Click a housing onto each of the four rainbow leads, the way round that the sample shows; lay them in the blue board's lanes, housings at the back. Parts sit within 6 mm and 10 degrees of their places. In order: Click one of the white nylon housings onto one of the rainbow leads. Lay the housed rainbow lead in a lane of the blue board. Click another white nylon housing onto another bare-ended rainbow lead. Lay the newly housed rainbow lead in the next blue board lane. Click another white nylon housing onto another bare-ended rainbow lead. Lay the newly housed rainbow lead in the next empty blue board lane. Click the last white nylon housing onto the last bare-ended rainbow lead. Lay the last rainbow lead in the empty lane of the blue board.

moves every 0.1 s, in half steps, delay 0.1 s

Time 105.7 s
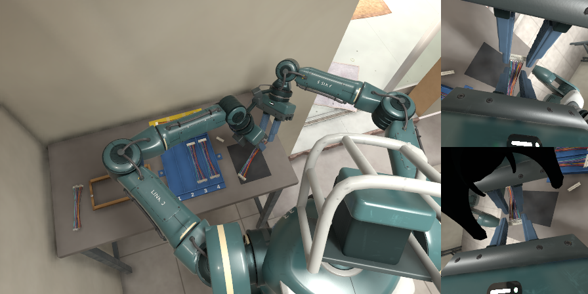C562 R533726374476579443438533572029e611681368 L529728369544590499560470426021e441673329

R492502491500498500500 L506494507
R492502489 L508492509504498497500
R489504488 L508490511505498495500
R489504488496500503500
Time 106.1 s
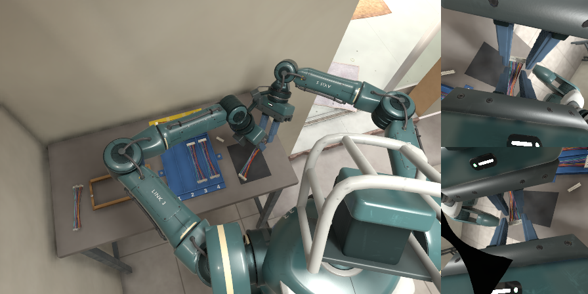C562 R533726374477580444438533572029e610680368 L529728369544590499560470426021e441673329

R489504488
hold
hold
R489504486498498500500 L509490513
R487506486500496498500 L511490512505498495500
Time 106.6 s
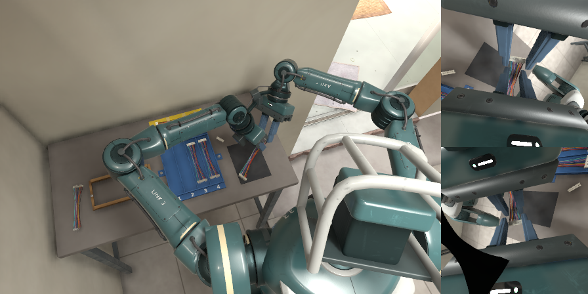C562 R533726374477580444438533572029e610680368 L529728369544590499560470426021e441673329

hold
hold
hold
R494504493500500500500 L503496504502500498500
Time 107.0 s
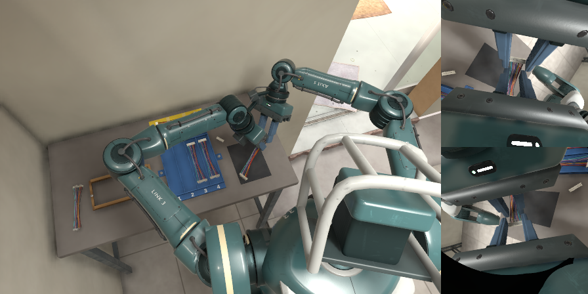C562 R533726374480581444438534571029e609680368 L529728369544590500560470426021e441673329

R497502496502500498500 L500500498500500498500
R500502498 L497502496500500500500
R500502500502502500500
L500502498498500500500
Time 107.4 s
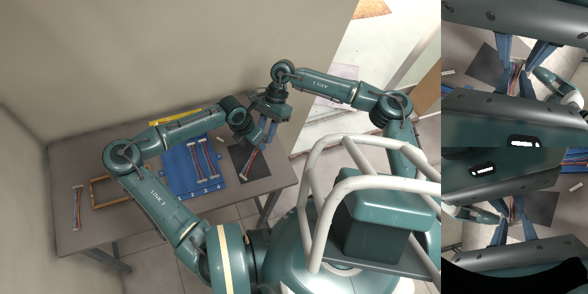C562 R532726373480581445439533572029e609679368 L529728369544590500560470426021e441673329

R502500502500500500500
hold
hold
R500500502
R500500502500500500500 L498500500500500500510
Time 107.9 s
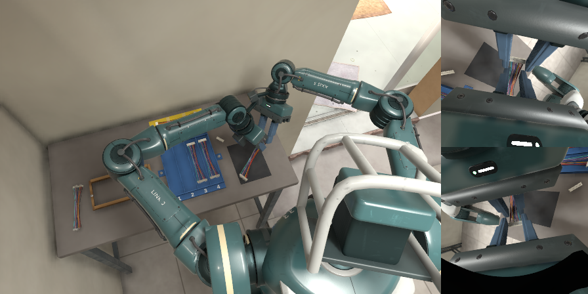C562 R532726373480581445439533572029e609680368 L529728369544590499560470426021e441673329

L500500500500500500507
R500500500
hold
hold
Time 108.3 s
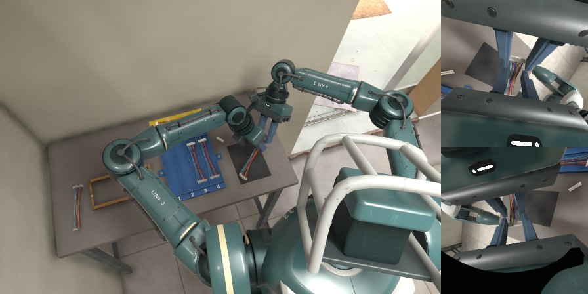C562 R532726373480581445439533572029e609680368 L529728369544590499560470426028e441673329

L502502502503494493500
L504504501504490489472
L502504500502492491500
L502502500501496496500
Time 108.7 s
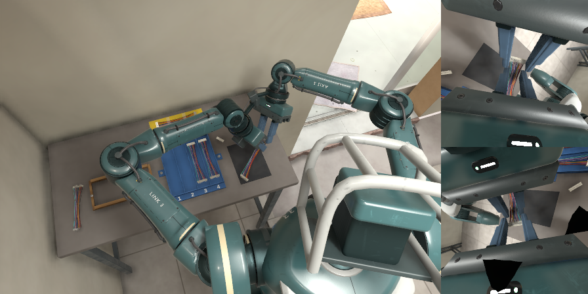C562 R532726373480581445439533571029e609680368 L529728369549587503562468428021e439674327

hold
hold
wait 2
R500500500500502500517
hold
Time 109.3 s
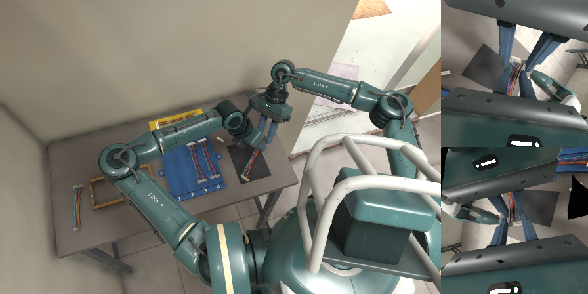C562 R532727373480581445439534571029e609680368 L529729369549587503562468428021e439675327

hold
hold
R500498502 L498498500
R509486513 L489494498
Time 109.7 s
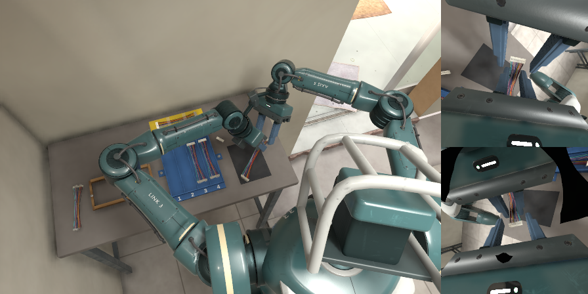C562 R532726373480581445439534572046e609680368 L529729369549587503562468429021e439675327

R521472524 L475490499498498500500
R548462533510500498500e528464496 L441486500487486507500e474484471
R571460537519500494500 L405486503477472515500
R583468528529500490500 L383490508466458523500
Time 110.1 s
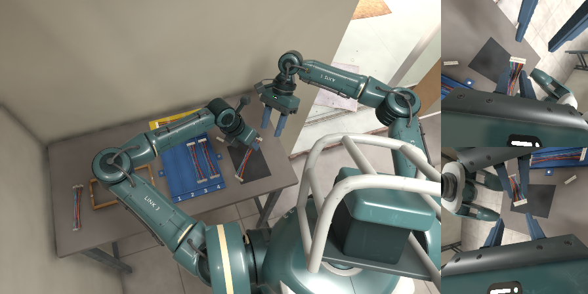C562 R541719380481585451440530574046e615673367 L518726369545589501570465438021e434672322

R583484518534500487500 L378498511459448529500
R581496508536500485500 L376504513458442533500e493480485
R578504500536500485500 L377510515461438537500e498478492
R576508495538500486500 L375518517465436540500e502484498
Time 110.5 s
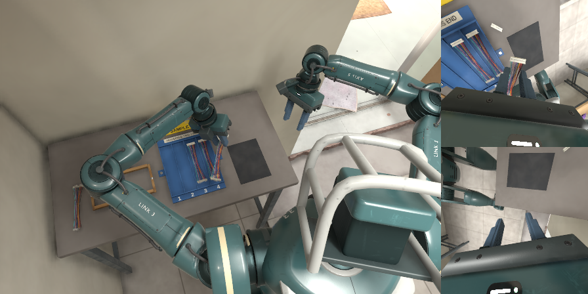C562 R558717382490596474442516580046e630666363 L492727371528595488594470482021e432669317

R574512493538500486500 L377524519468438541500e507490507
R569514490532500487500 L387534517473444538500e508498511
R559514490526500489500 L401542514481454535500e509504513
R537508492515500493500 L435544509490474522500
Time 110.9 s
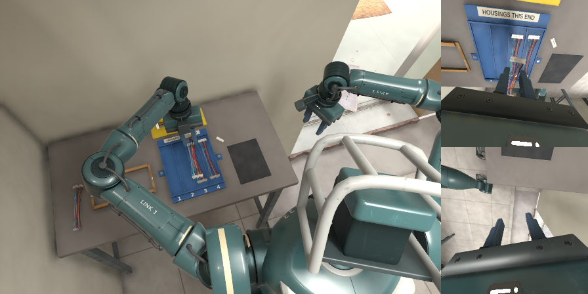C562 R573720380499600497443502582046e644663357 L469733374510597476597496525021e433668319

R520504496 L466536505496490509500
L488520502
R502502500500498500500
hold
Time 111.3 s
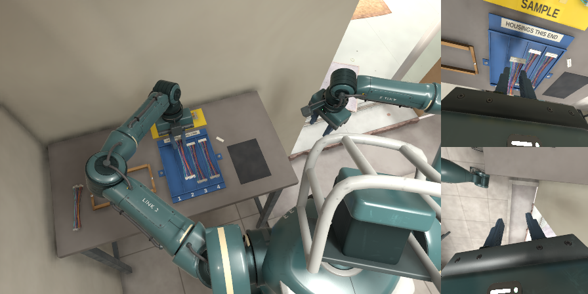C562 R575721379500600500443500582046e646663355 L464738375508596475596500530021e433670320

R500500500500500500500 L500500500
L500502500
L500512500
L500524498500502500500
L497540496500504498500
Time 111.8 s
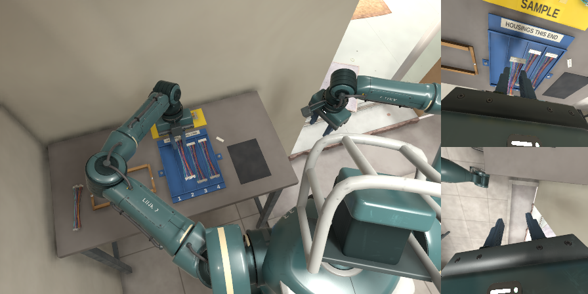C562 R575721379500600500442500582046e646663355 L464739375508597475596500529021e433671320

L497550496502504498500
L498546498
L500534500
L500520500
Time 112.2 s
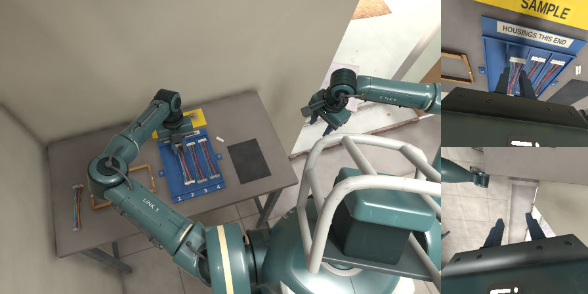C562 R575721379500600500442500582046e646663355 L464749374508596475596499527021e433675321

L498514500
L498508500
L500504500
hold
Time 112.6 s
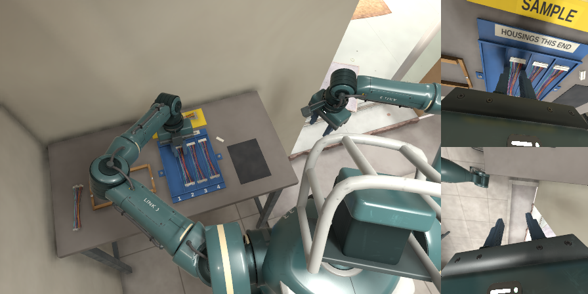C562 R575721379500600500442500582046e646663355 L464751374508597475596499527021e433676321

hold
L500502500500500500510
hold
hold
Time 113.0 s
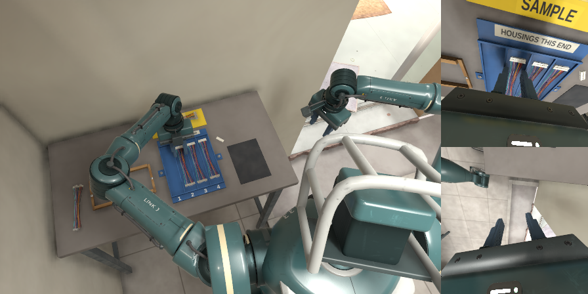C562 R575721379500600500442500582046e646663355 L464752374508597475596499527030e433676321

hold
L500492500e503490504
L500480500
L500462500
L500450500
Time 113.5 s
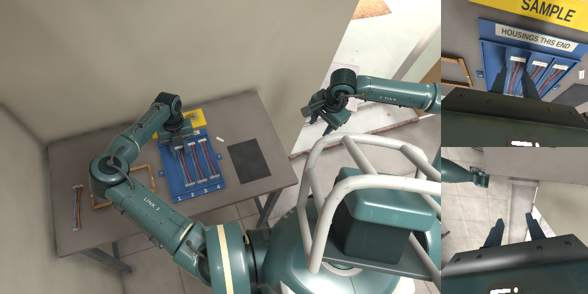C562 R575721379500600500442500582046e646663356 L464749374508597475596499527031e433674320

L500446500
L502454500
L500470500
L500486500
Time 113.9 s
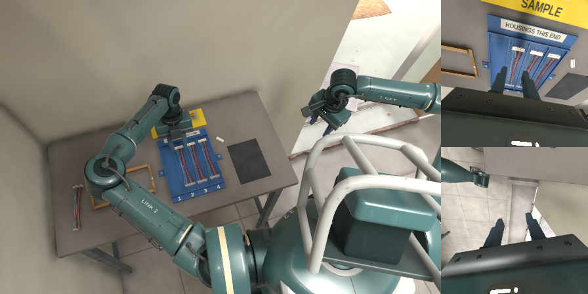C562 R575721379500600500442500582046e646663356 L464739374508597476596499527031e432671319

hold
hold
hold
B500501504
B500505517
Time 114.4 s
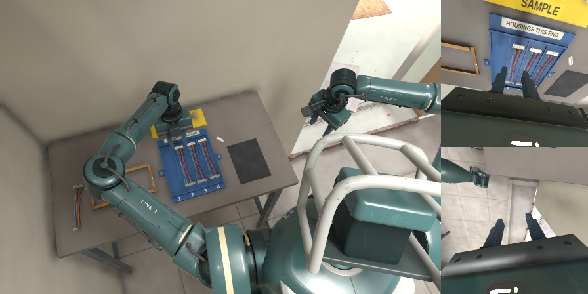C562 R575721379500600500442500582046e645663356 L464738374508597475596499527031e432670318

B499509535
B499513552
B499515562
B499516565
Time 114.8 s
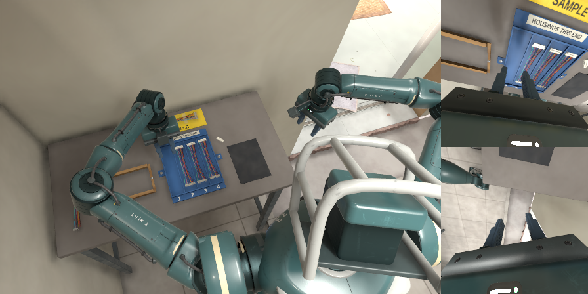C562 R559721380500600500433500575046e628663366 L449738362510597476592499538031e422671300

B499515561
B499513552
B499509538
B500505520
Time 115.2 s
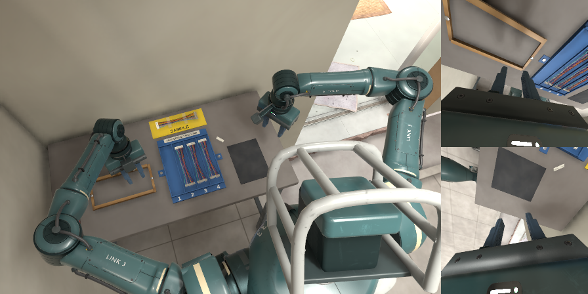C562 R534721378500600500422500562046e607663375 L428738342515597479585499553031e413671278

hold
L502500502
hold
hold
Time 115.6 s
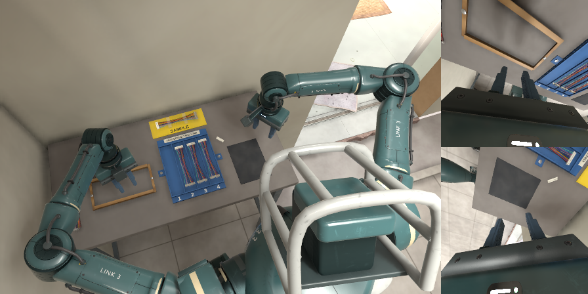C562 R532721378500600500421500561046e606663376 L427738339515597479584499555031e413671277

hold
hold
R492496503500512500500 L492492495502502500500
R481494506500528500500 L485484490502504500500
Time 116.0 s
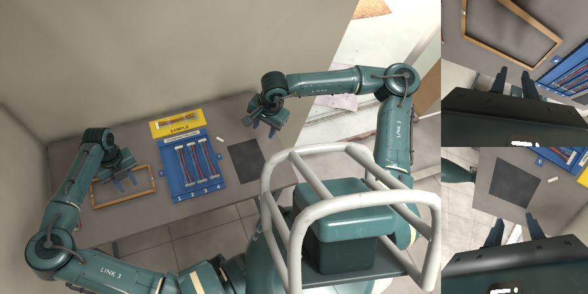C562 R531720378500600500422500563046e605663376 L426737339515597479584499554031e413670277

R473498509500554500500 L475482485504506500500
R469506513500576500493 L471488485506510501507
R466510515500588500500 L470492483508512503500
R467512513500590500500e466492503 L470494483508512503500
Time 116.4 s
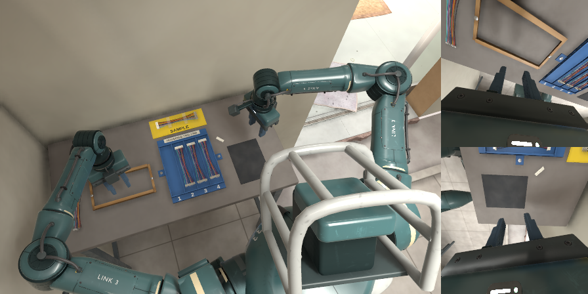C562 R525721381500600500462500592039e599662377 L420734336512598482587498549038e411670271

R469514511500592500500e466488501 L470496483508512503500
R469514511500592500500 L469498485508512503500
R471514511500592500500 L472498483508512503500
R471516511500592500500 L472498483508512503500
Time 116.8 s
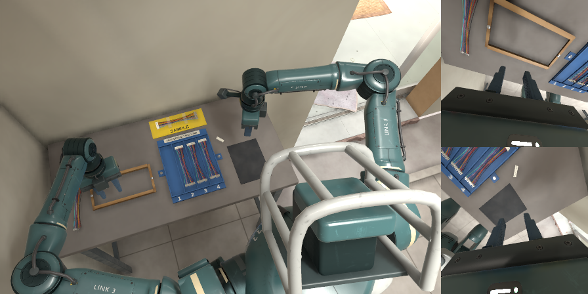C562 R518724383500600499526501596039e592660377 L414734332509599487591497541038e410671265

R471516511502592500500 L470500483508512503500
R469518513500592500500 L467502485508512503500
R469518513500590500500 L468502483508512503500
R471520511500590500500e464494496 L468502483506512503500
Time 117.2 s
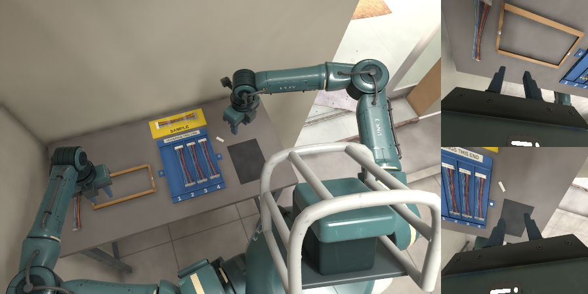C562 R513727385500600499575500566039e587660377 L408734329506599491594497533038e409672260

R471520511500592500500 L464504482506512503500
R471522511500592500500 L462506482508512505500
R469526513500590498500 L460510480508512505500
R467530513500590498500 L456512477506510505500e499506474
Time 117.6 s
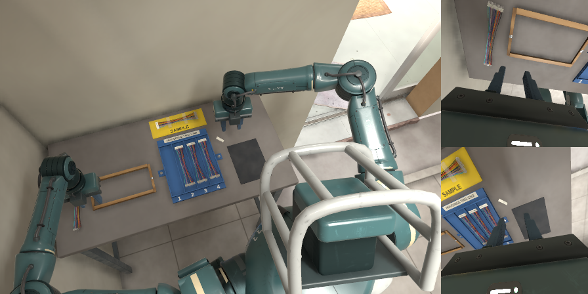C562 R506732388500600500600500498039e577660376 L400735325502600497597499523038e409674252

R465536513500586500500 L444520474506510503500e501502474
R469542511500574500500 L438528474506510503500e500508478
R479538508500546500500 L446528478504506502500
R487526505 L461524486
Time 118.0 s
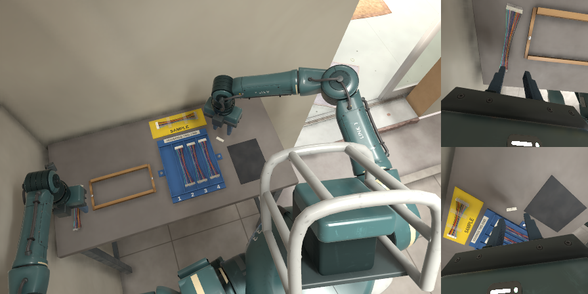C562 R499740390500600500586500449039e569664375 L388740319500600500598500517038e409675248

R496514502 L481514492
hold
hold
R500500500500500500500
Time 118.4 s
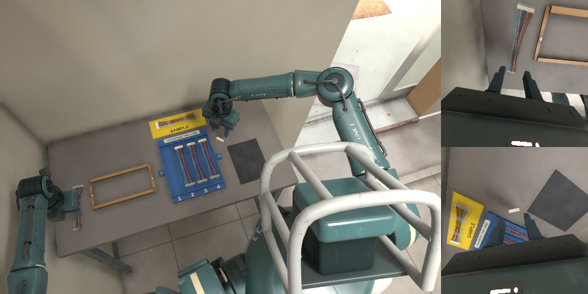C562 R499742391500600500586500448039e568665375 L386742318500600500598500517038e409676248

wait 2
R502512502 L498510500
R502526504 L498524498
R501542506500502500500 L496540496
R499550506 L496546496
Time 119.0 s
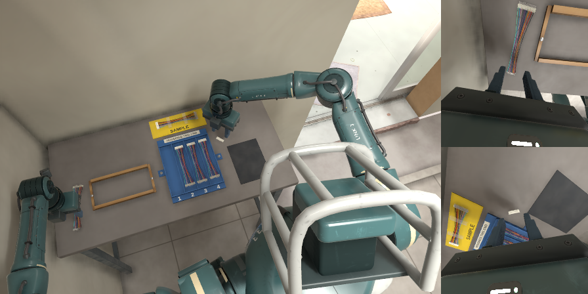C562 R499746391500600500585500448039e568668376 L385745318500600500598500517038e409677248

R500546504 L496542498500502500500
R502534502 L498532498
R500522500 L500522500
R500514500 L500514500
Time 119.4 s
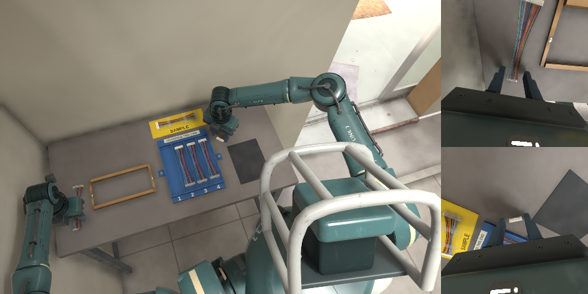C562 R499754392500600500585500448039e567672376 L385753318500600500599500516038e408679249

L500510500
R500504500 L500508500
hold
hold
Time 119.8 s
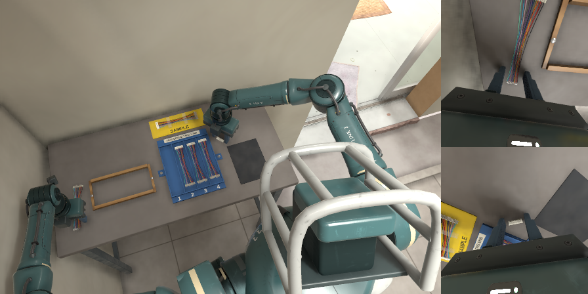C562 R499756392500600500585500448039e566673376 L385755318500600500599500516038e408679249

hold
hold
R500502502500500500461 L500504500500500500462
hold
hold
